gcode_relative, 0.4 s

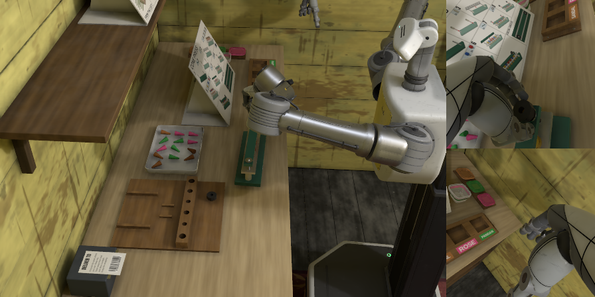R 348 -609 332, 0 0 -100, 42 -91 0, 104, tips 9 -10 133, 25 112 135, 7 113 135, -11 113 131. L 527 -223 121, -1 1 -100, -57 82 1, 36, tips 14 -25 134, 26 -77 135, 7 -77 136, -11 -45 64. Base. Camera 447 1370 1189, 10 -78 -61, -99 -12 0

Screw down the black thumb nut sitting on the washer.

T1 G91 G1 X-0.6 Y-0.7 Z-0.2
T2 G91 G1 X-1.1 Y-2.3 Z0.1 A-0.2 B0.0 C47.7 S35.6
T2 M100 (ring) 0.0 2.8 5.8
